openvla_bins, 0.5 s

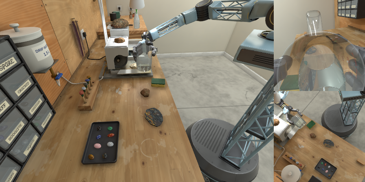R 53 -252 913, -12 71 -70, -97 5 22, 106, tips 0 -63 176, 30 57 178, 0 66 178, -30 62 178. Camera 530, -2 -78 -63

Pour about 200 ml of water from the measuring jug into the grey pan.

128 128 128 128 128 128 153 128 128 128 128 128 128 128 128 128 128 128 128
